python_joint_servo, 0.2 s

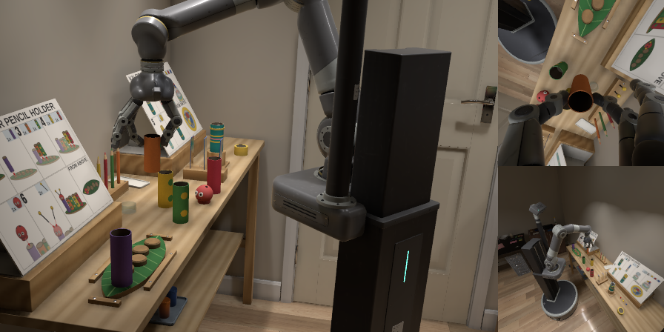R joints 0 21 55 101 -41 79 -26, 416 357 234, 1 1 -100, 44 90 1, 38, tips 0 -33 175, 30 94 176, 0 28 177, -30 94 176. Torso joints 666. Base. Camera -850 1088 612, 73 -62 -29, -63 -77 4
arm.servo_j([-0.002, 0.358, 0.960, 1.770, -0.710, 1.381, -0.453])
arm.gripper.move(0.038)
arm.move_thumb(0.000, -0.033, 0.175)
arm.move_index(0.030, 0.094, 0.176)
arm.move_middle(0.000, 0.028, 0.177)
arm.move_ring(-0.030, 0.094, 0.176)
torso.move(0.666)
base.move(0.000, 0.000, 0.000)

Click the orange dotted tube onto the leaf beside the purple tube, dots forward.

arm.servo_j([-0.107, 0.374, 0.981, 1.780, -0.728, 1.368, -0.225])
arm.gripper.move(0.023)
arm.move_thumb(0.000, -0.023, 0.173)
arm.move_middle(0.000, 0.014, 0.173)
